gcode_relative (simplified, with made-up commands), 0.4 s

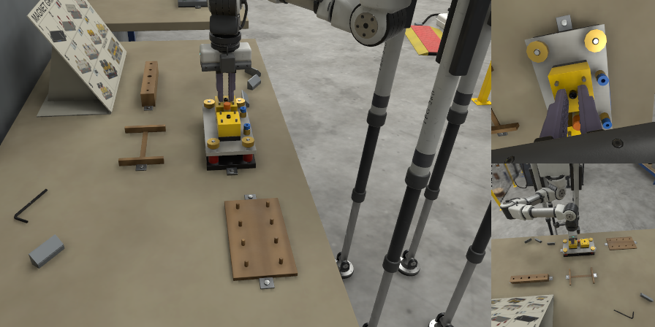R 617 89 109, 0 0 -100, -100 -5 0, 14. Base. Camera 688 1062 608, -10 -81 -58, -99 11 2

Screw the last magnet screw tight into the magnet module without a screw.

G91 G1 X-0.3 Y0.0 Z0.8 A0.0 B0.0 C46.1 S13.7
